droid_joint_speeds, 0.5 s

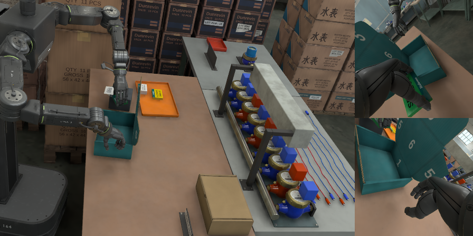R joints 58 72 -69 94 96 -47 -28, 525 -341 967, 0 0 -100, 74 67 0, 30, tips 12 18 104, 17 61 105, 3 61 105, -10 61 103, -24 63 92. L joints 88 37 -107 108 81 -37 3, 470 23 967, -1 1 -100, -35 94 1, 81, tips 16 9 104, 15 -86 105, 5 -84 106, -8 -83 102, -23 -81 89. Torso joints 790. Base. Camera 713 -1677 2053, 3 83 -55, 98 8 18

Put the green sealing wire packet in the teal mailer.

[0.00, 0.00, 0.00, 0.00, 0.00, 0.00, 0.00, 0.63, 0.000, 0.000, 0.000, 0.000, 0.000, 0.000, 0.000, 0.000, 0.000, 0.000, 0.000, 0.000, 0.000, 0.000, 0.000, -0.17, -0.58, 0.16, -0.67, 0.42, -0.15, -0.69, 0.18, -0.002, -0.002, 0.000, 0.000, 0.000, 0.000, 0.000, 0.000, 0.000, 0.000, 0.000, 0.000, 0.000, 0.000, 0.000, 0.002, 0.000, 0.000, 0.000]
